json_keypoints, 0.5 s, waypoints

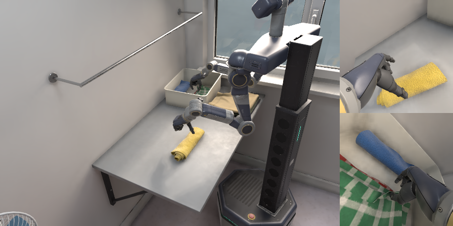R 662 -138 793, 6 -2 -100, 94 33 5, 19, tips 15 23 124, 16 71 125, 6 43 74, -10 40 66, -22 39 59. L 315 364 869, 0 -18 -98, -97 -25 5, 72, tips 15 12 123, 16 -106 123, 6 -44 75, -10 -40 66, -21 -39 60. Base. Camera -543 1229 1808, 62 -55 -56, -70 -71 -7
{"right": {"points": [655.2, -135.6, 913.2, 643.5, -144.3, 792.4, 680.5, -131.2, 794.3], "thumb": [15.0, 22.7, 124.1], "index": [15.5, 70.7, 125.2], "middle": [6.2, 43.4, 74.5], "ring": [-9.7, 40.1, 65.8], "little": [-21.6, 39.2, 59.3]}, "left": {"points": [314.6, 386.5, 986.5, 270.2, 352.9, 870.7, 358.9, 376.0, 866.3], "thumb": [15.2, 12.2, 123.0], "index": [15.5, -105.7, 123.5], "middle": [6.5, -43.5, 74.7], "ring": [-9.8, -40.1, 66.4], "little": [-21.4, -38.8, 59.7]}, "base": [0.0, 0.0, 0.000]}

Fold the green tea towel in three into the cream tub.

{"right": {"points": [666.0, -158.9, 912.7, 654.2, -167.7, 791.9, 691.4, -154.5, 793.8], "thumb": [15.1, 22.6, 124.1], "index": [15.4, 70.9, 125.2], "middle": [6.1, 43.4, 74.6], "ring": [-9.8, 40.1, 65.6], "little": [-21.5, 39.2, 59.3]}, "left": {"points": [314.5, 386.4, 986.5, 270.2, 352.8, 870.8, 358.7, 375.9, 866.4], "thumb": [15.2, 12.7, 123.2], "index": [15.5, -106.0, 124.2], "middle": [5.9, -43.4, 74.5], "ring": [-9.9, -40.6, 66.3], "little": [-21.1, -38.3, 59.5]}, "base": [0.0, -0.1, 0.000]}
